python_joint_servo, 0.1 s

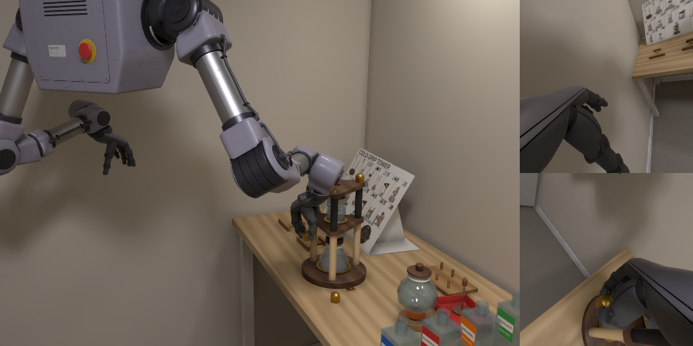R joints -20 34 107 56 -60 -62, 334 -363 176, 9 -13 -99, 48 87 -7, 18, tips 14 31 124, 22 63 125, 5 64 125, -12 42 56, -28 39 52. L joints -27 14 133 7 -68 10, 333 306 291, 0 -1 -100, -100 0 0, 96, tips 15 12 123, 26 -105 124, 5 -106 125, -16 -106 122, -40 -102 103. Torso joints 777. Base. Camera -827 -835 706, 85 45 -27, 47 -88 -1
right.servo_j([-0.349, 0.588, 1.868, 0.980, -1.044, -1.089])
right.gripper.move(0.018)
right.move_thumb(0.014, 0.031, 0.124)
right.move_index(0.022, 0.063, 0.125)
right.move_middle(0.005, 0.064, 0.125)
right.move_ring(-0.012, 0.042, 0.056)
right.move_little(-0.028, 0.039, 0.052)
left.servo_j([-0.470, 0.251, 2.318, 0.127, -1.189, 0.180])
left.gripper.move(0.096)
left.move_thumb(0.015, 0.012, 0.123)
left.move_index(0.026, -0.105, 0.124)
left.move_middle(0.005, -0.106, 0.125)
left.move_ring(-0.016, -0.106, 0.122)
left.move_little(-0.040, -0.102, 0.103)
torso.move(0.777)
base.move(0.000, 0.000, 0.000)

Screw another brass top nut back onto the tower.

right.servo_j([-0.291, 0.635, 1.978, 1.031, -1.181, -1.080])
right.gripper.move(0.004)
right.move_thumb(0.017, 0.045, 0.119)
right.move_index(0.021, 0.055, 0.122)
right.move_middle(0.005, 0.057, 0.122)
right.move_little(-0.028, 0.040, 0.051)
left.servo_j([-0.469, 0.248, 2.318, 0.125, -1.189, 0.178])
